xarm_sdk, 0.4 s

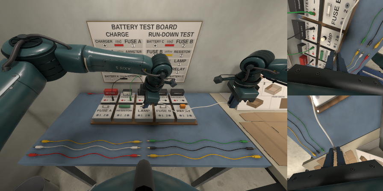R 445 -414 161, 8 -22 -97, 97 -22 13, 10. L 448 -10 160, 23 19 -95, -97 -3 -24, 11. Base. Head 0 38. Camera 115 0 470, 79 0 -62, 0 -100 0
right.set_servo_cartesian([445.3, -413.9, 160.5, 172.5, 11.6, 75.9])
right.set_gripper_position(81)
left.set_servo_cartesian([447.6, -9.9, 159.8, -165.9, 10.4, -85.5])
left.set_gripper_position(83)
base.move(0.0, 0.0, 0.0)
head.move(0.1, 38.1)

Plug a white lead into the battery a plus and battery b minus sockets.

right.set_servo_cartesian([475.9, -354.5, 194.2, 171.7, -3.1, 70.6])
right.set_gripper_position(0)
left.set_servo_cartesian([478.0, 18.2, 193.7, -164.0, -4.6, -76.1])
left.set_gripper_position(3)
base.move(0.1, 0.0, 0.0)
head.move(0.1, 37.9)
